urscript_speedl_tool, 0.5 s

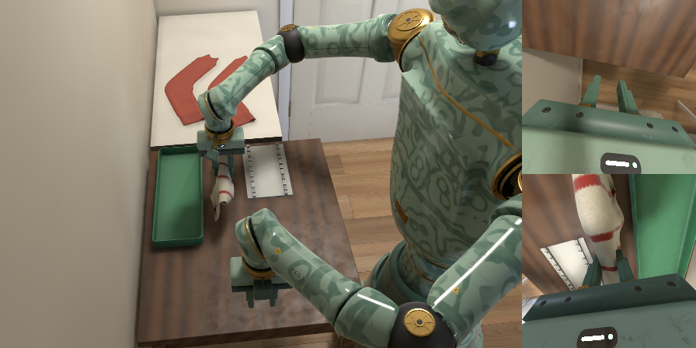R -104 918 913, 1 100 0, -100 1 -8, 25. L -8 883 521, -1 100 2, 100 1 7, 30. Base. Camera 1006, -1 71 70, 100 1 0

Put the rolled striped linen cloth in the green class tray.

speedl(in_tool([0.001, 0.059, 0.026, 0.00, 0.00, 0.00]), a=5) # right
rq_move(205) # right
speedl(in_tool([0.000, 0.000, 0.000, 0.00, 0.00, 0.00]), a=5) # left
rq_move(184) # left
set_base([0.000, 0.000, 0.000])
